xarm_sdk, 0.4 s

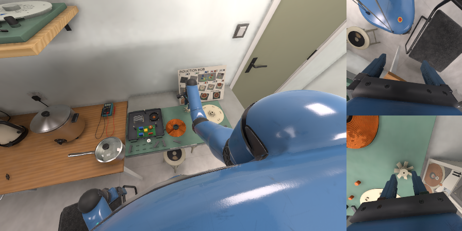R 590 -419 878, 0 1 -100, 100 1 0, 40. L 221 248 861, 0 0 -100, -20 98 0, 94. Base. Camera 94 -33 1620, 51 -26 -82, -45 -89 0
right.set_servo_cartesian([590.4, -419.1, 877.7, -179.7, -0.3, 90.6])
right.set_gripper_position(364)
left.set_servo_cartesian([220.7, 248.0, 861.0, -179.9, -0.2, -168.6])
left.set_gripper_position(850)
base.move(0.0, 0.0, 0.0)

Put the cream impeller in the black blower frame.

right.set_servo_cartesian([589.6, -418.7, 856.1, -179.7, -0.3, 90.6])
base.move(0.1, -0.1, 0.0)
